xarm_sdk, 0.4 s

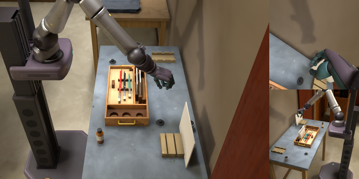R 622 -160 220, 12 3 -99, 99 0 12, 15, tips 15 32 124, 24 62 125, 6 62 125, -10 40 66, -22 40 59. Base. Camera 446 -1165 1108, 3 74 -67, 100 -2 2
arm.set_servo_cartesian([622.0, -160.3, 219.7, 173.3, -1.6, 90.4])
arm.set_gripper_position(129)
arm.move_thumb(15.0, 32.2, 123.9)
arm.move_index(23.5, 61.6, 125.2)
arm.move_middle(6.2, 61.7, 125.1)
arm.move_ring(-9.7, 40.3, 65.8)
arm.move_little(-21.6, 39.5, 59.2)
base.move(0.0, 0.0, 0.0)

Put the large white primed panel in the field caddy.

arm.set_servo_cartesian([682.7, -281.7, 228.3, 173.4, -0.6, 89.9])
arm.set_gripper_position(132)
arm.move_thumb(15.0, 31.4, 124.0)
arm.move_middle(6.2, 62.1, 125.2)
arm.move_ring(-9.8, 40.8, 65.7)
arm.move_little(-21.4, 39.5, 59.3)
base.move(0.0, 0.1, 0.0)
